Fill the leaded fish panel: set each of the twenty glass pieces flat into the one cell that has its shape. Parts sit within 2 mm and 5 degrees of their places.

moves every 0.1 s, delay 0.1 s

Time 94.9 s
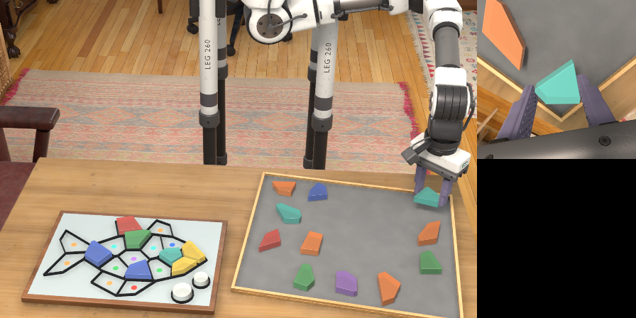C537 R597721518501600500429501570046e604645605

R451489490500503500500
R443492489500503501500
R439496489500503501500
R438499489500504501500
R437500488500504500500
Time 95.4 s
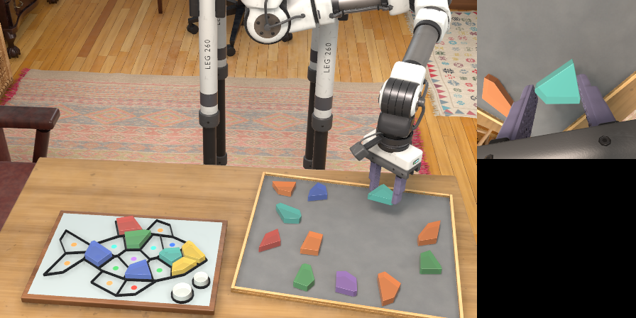C537 R568718512501600500433500574046e602641593

R437500488500504500500
R437500489500503500500
R437500489500503501500
R437499489500504501500
R438499488500504501500
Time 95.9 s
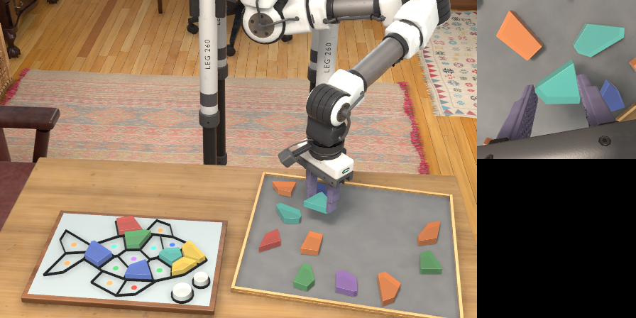C537 R538718506501600500437500578046e596640575

R438500488500503500500
R438500489500503500500
R438500489499504500500
R438500488499504501500
R437500489500504501500
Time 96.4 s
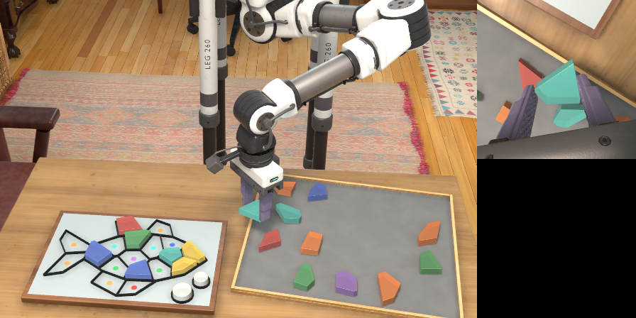C537 R502718499501600500443500582046e576641546

R437500489500503500500
R438501489499503500500
R438502488499504500500
R438503488500504501500
R438505489500503501500
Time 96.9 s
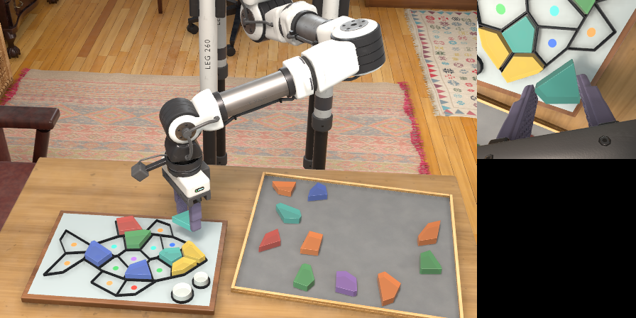C537 R469719493501600501448500586046e549644528

R440507489499503500500
R443507490499504500500
R452506491
R463506493499502501500
R478504495
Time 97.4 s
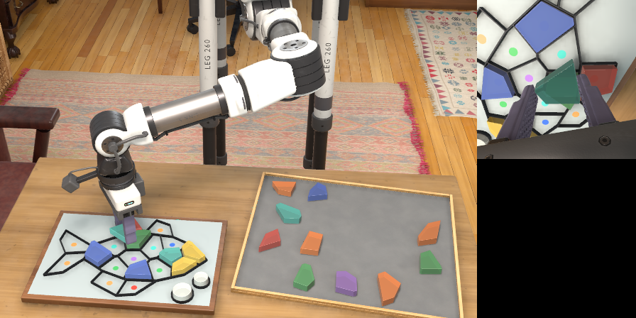C537 R441722488501600501453500588046e523650520

R489502497
R496501498
hold
hold
hold
R500503501500501500500
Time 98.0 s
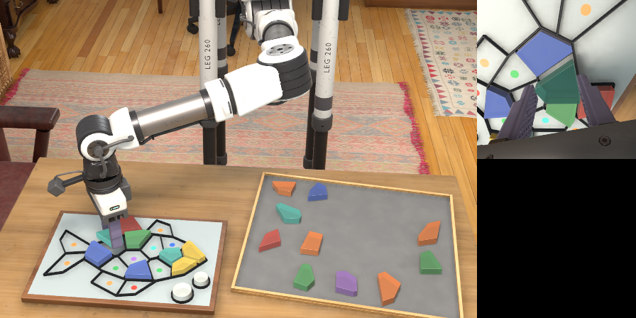C537 R438723487500600500453500588046e521650520

R500506501
R500509501
R500509501
R500508501
R500506500
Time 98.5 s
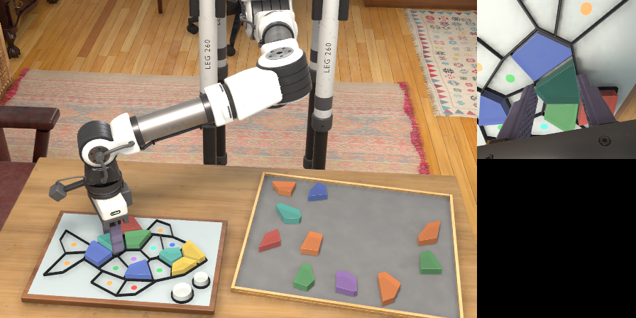C537 R438727487500600500454500589046e520652520

R500504500
R500503500
hold
hold
R500501500501500500510
R500501500500500500505
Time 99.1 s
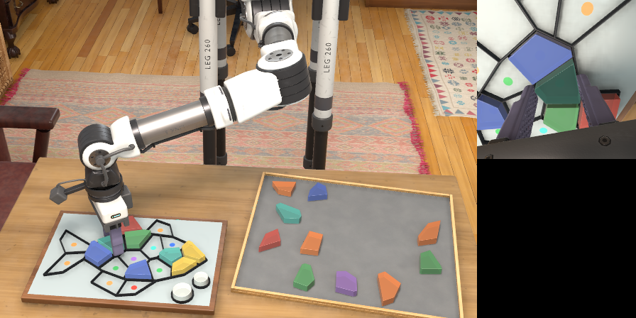C537 R438728487500600501454500589046e520653520

hold
R501501500500500500500
R501497499
R500490499
R501484499
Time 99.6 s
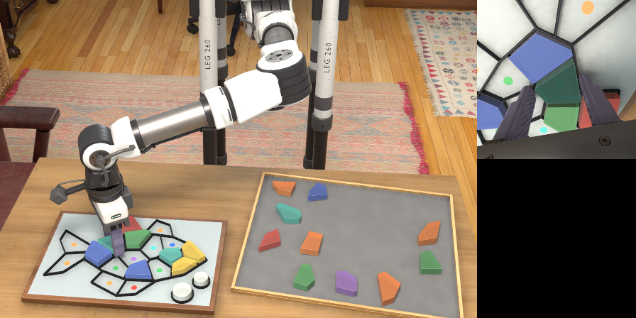C537 R439728487500600501454500589051e520653520

R505481499500502500500
R514485498500504500511
R527492495500507500500
R540497491500511500500
R550497489501515500500
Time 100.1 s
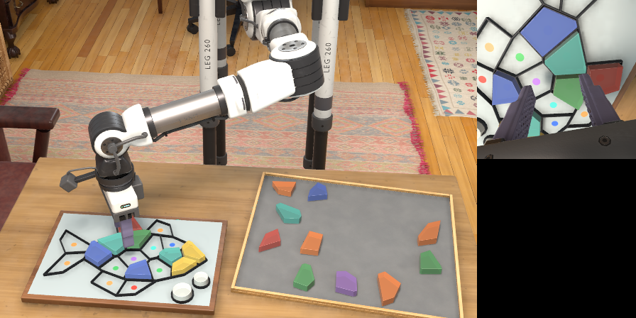C537 R449721485500600500463500593051e530649521

R556497488501516500500
R558499488500516500500
R559500488500517499500
R559500488501517499500
R558501488501517500500
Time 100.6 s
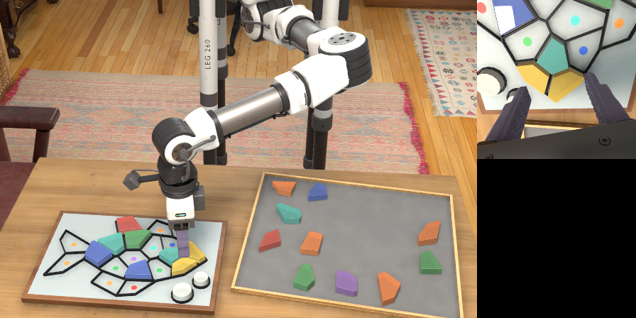C537 R480720479500600500493500600062e553648528

R558502488501516500500
R559503488500516500500
R559504487500517500500
R557505488500517499500
R555506488500516499500
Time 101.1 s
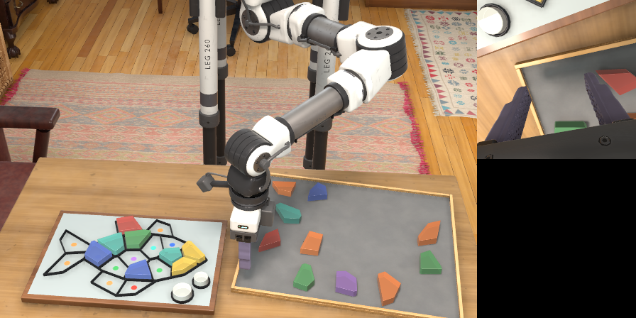C537 R511722473500600500524500597062e571650538

R549506490500514500500
R541506492500512500500
R529505494500508499500
R516503496500505499500
R507502498
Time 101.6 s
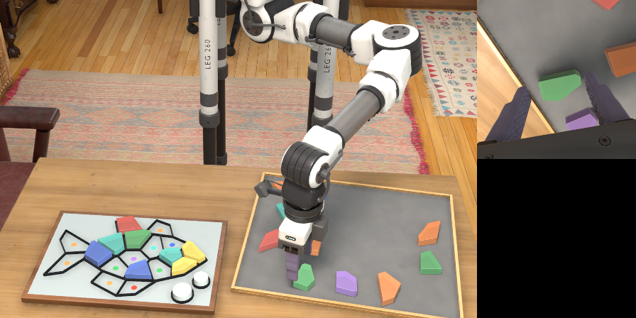C537 R529724469500600500541500591062e577653544

hold
hold
hold
R500503501
R499507502501501501500
R499511502
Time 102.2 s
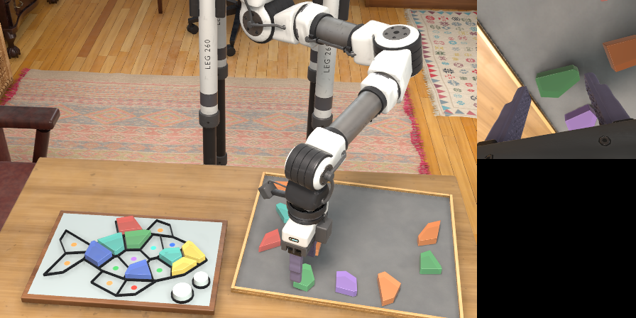C537 R530725469501600500542500591062e578654544

R500512501500501500500
R500510500
R500508500
R500505500
hold
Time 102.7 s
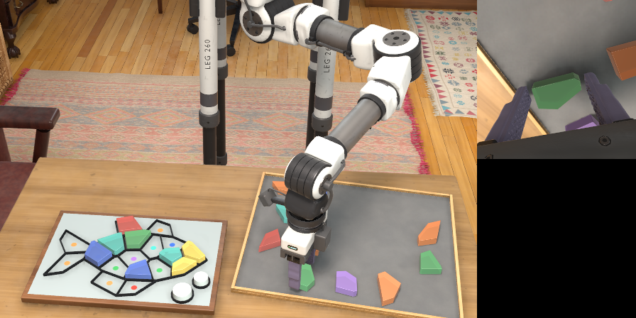C537 R530731470500600500543500590062e578656544

hold
R500500500500500500483
hold
hold
hold
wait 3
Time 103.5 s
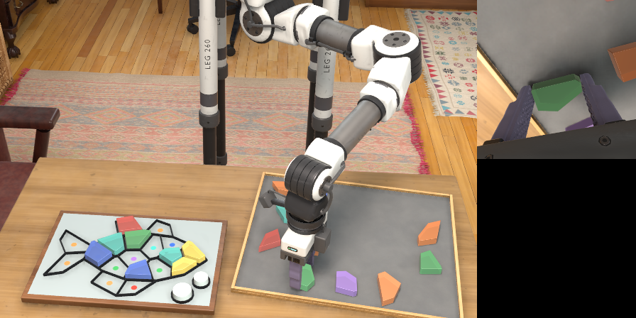C537 R530731470500600500543500590053e578656544

hold
R500494500
R499488500500500500490
R496481500500499500500
R491478500500497500500
R479480501500493500500
R466485502500489500500
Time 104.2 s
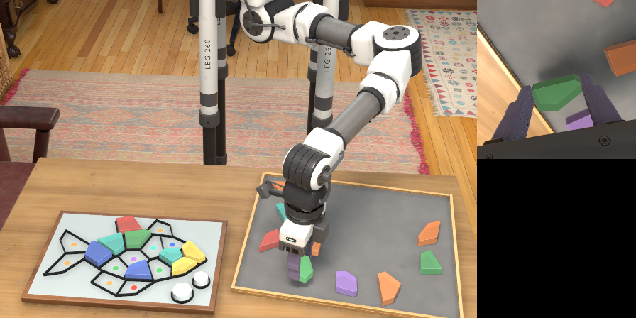C537 R527723470500600500540500592053e576651543

R452490502500486500500
R444493503500483501500
R439497503500481501500
R439500503500481500500
R439503504500481500500
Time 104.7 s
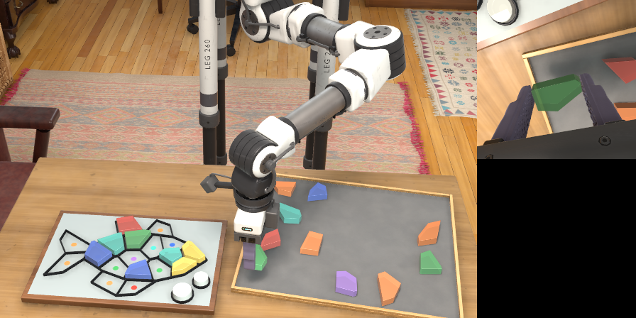C537 R500719471499600501512499599053e561649532

R439505504500481501500
R441507503500482501500
R445507503499483500500
R453507502499485500500
R463506502500488500500
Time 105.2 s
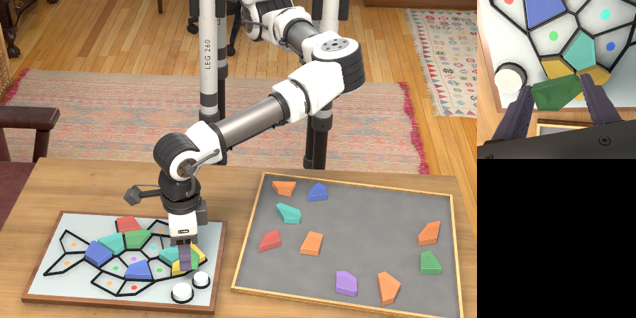C537 R472722472499600501482499598053e544650524

R477504501500493501500
R488503501500497500500
hold
R499500500500499500500
hold
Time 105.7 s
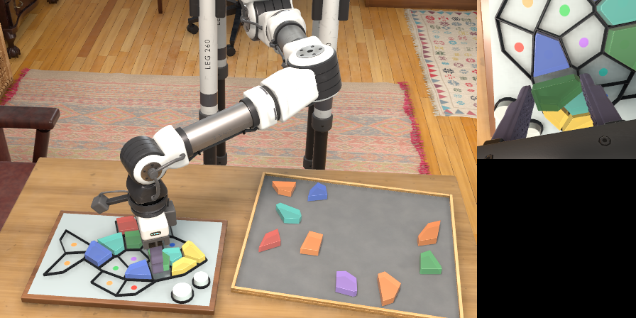C537 R460724473499600501470498595053e534652522

hold
R500502500
R500506500499501500500
R500508500
R500508499
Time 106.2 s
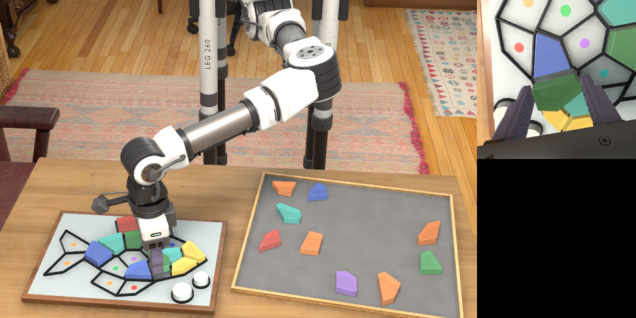C537 R460725473499600500470499595053e535653522

R500507499
R500506500
hold
R500502501
hold
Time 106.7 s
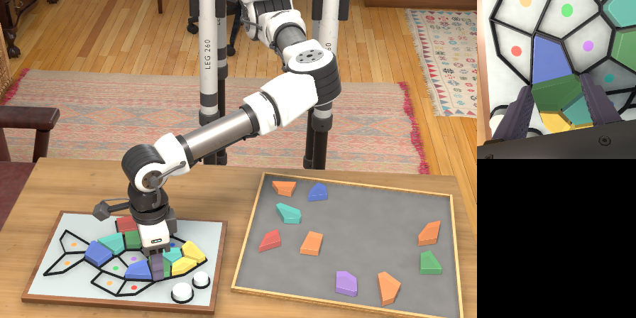C537 R460728472499600500470499595053e534654521

hold
hold
R500500499500500500510
R500500499500500500505
hold
hold
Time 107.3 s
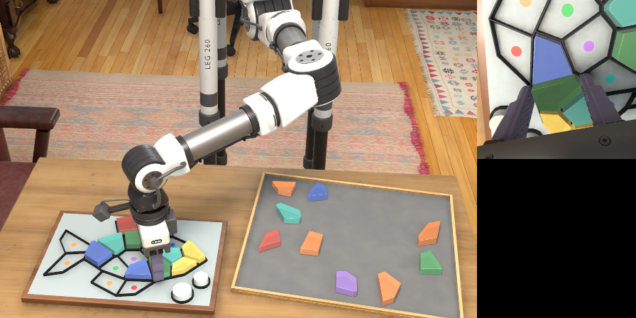C537 R460728472499600500470499595058e534654521

hold
hold
R500497500
R500491500
R502485500500499500500
R506481500500498500500
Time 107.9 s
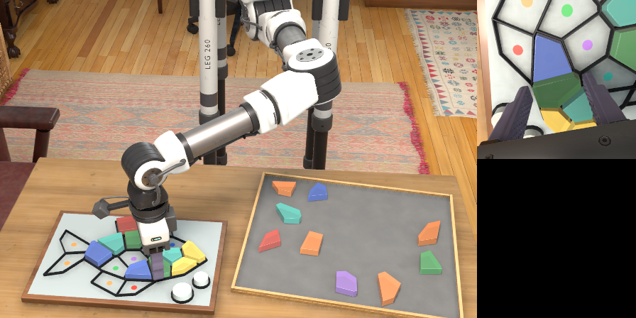C537 R461725472499600500469499595058e535652522

R516484498500494500489
R530491497500489500500
R545496495500484500500
R557497494500479500500
R564497494500477500500
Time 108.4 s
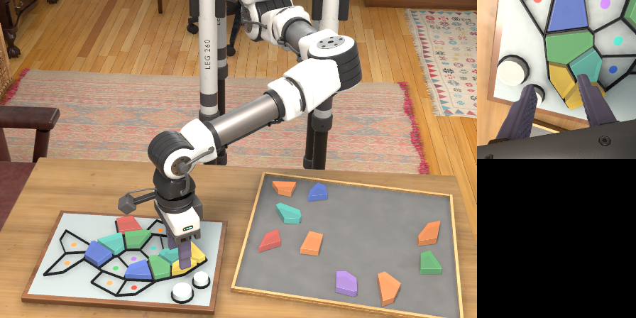C537 R479720471499600500448500586047e549648526

R566499494501476500500
R567500493501476500500
R567501493500476499500
R567503493500476499500
R567504493500475499500
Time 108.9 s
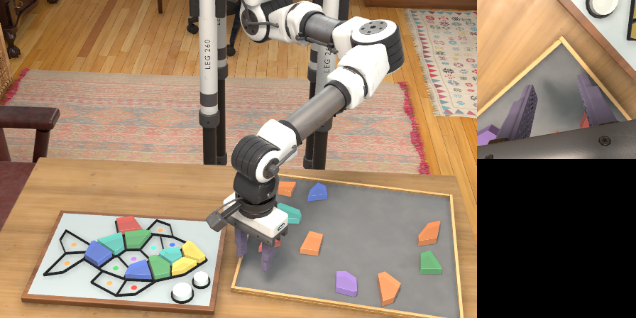C537 R514720468499600500417499555047e568646538

R565506493500476500500e526504520
R563506494500477500500e523506518
R556507495500480499500
R546506495500484499500
R532505497500488499500
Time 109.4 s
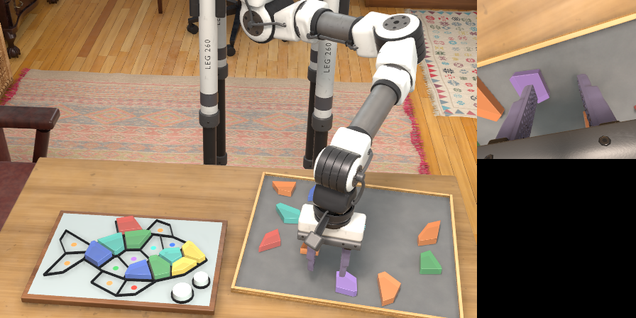C537 R545723465499600500402500519047e579648546

R519503498500493499500
R509502499500497500500
hold
hold
hold
